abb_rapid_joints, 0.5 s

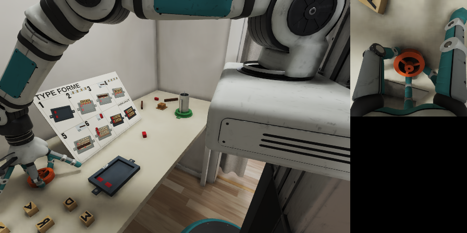R joints -15 79 56 0 45 50, 705 179 869, 0 0 -100, 83 -56 0, 69, tips 0 -42 147, 109 -35 133, 25 35 146, -25 34 147, -112 -36 130. Torso joints 881. Base. Camera 149 403 1316, 28 -84 -47, -95 -32 2
MoveAbsJ [-15.4,78.6,56.3,0.2,45.0,49.6], vmax, fine, tool0;
g_MoveTo 68.8;
Set_thumb [0.0,-41.7,146.6];
Set_index [108.6,-35.1,133.1];
Set_middle [25.3,34.9,146.4];
Set_ring [-24.9,34.3,146.6];
Set_little [-111.9,-36.2,129.9];
Set_torso [881.0];
Set_base [0.0,0.0,0.0];

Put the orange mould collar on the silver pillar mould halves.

MoveAbsJ [-15.4,76.9,58.0,0.2,45.0,49.6], vmax, fine, tool0;
g_MoveTo 51.9;
Set_thumb [0.0,-29.9,143.3];
Set_index [100.7,-32.5,139.2];
Set_middle [18.0,25.5,143.4];
Set_ring [-18.5,25.9,143.5];
Set_little [-100.3,-32.4,138.4];
Set_base [-0.2,-0.1,0.0];
